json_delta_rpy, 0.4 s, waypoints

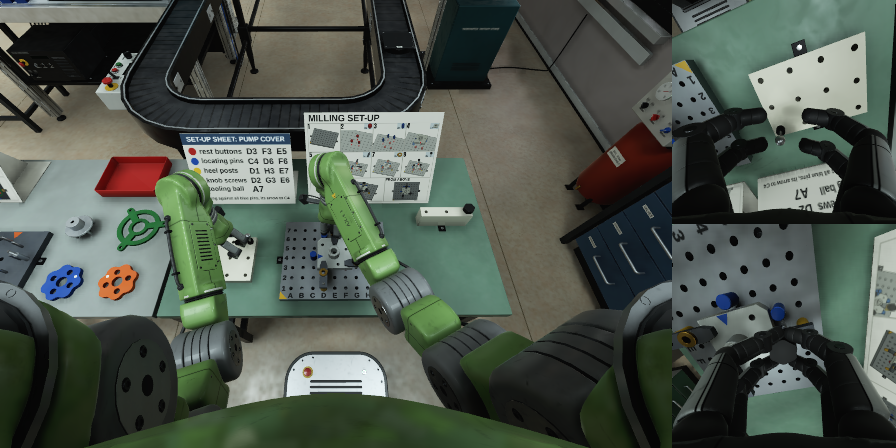R 502 6 92, -2 -3 -100, 98 -22 -1, 0, tips 20 -7 145, 18 8 145, -18 12 146, -18 -14 147. L 427 301 119, 0 0 -100, 34 94 0, 34, tips 19 25 131, 18 -25 130, -18 -26 131, -18 25 131. Base. Head 0 60. Camera 100 2 814, 50 0 -87, 0 -100 0

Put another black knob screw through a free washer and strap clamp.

{"right": {"position": {"x": -1.2, "y": -1.2, "z": -0.7}, "rotation": {"roll": 1.9, "pitch": -0.7, "yaw": 0.1}, "grip": 0.12, "thumb": {"thumb_x": -1.0, "thumb_y": -12.1, "thumb_z": 2.0}, "index": {"index_x": 0.0, "index_y": 11.3, "index_z": 1.1}, "middle": {"middle_x": 0.0, "middle_y": 7.2, "middle_z": 0.0}, "ring": {"ring_x": 0.0, "ring_y": -5.8, "ring_z": -0.2}}, "left": {"position": {"x": -0.1, "y": -0.3, "z": 0.1}, "thumb": {"thumb_x": -0.5, "thumb_y": 0.4, "thumb_z": 0.1}, "index": {"index_x": 0.0, "index_y": -0.1, "index_z": 0.4}, "middle": {"middle_x": 0.0, "middle_y": -0.2, "middle_z": -0.2}, "ring": {"ring_x": 0.0, "ring_y": 0.5, "ring_z": -0.1}}, "base": {"forward": 0.1, "left": 0.0, "turn_left": 0.0}, "head": {"pan": 0.0, "tilt": -0.1}}
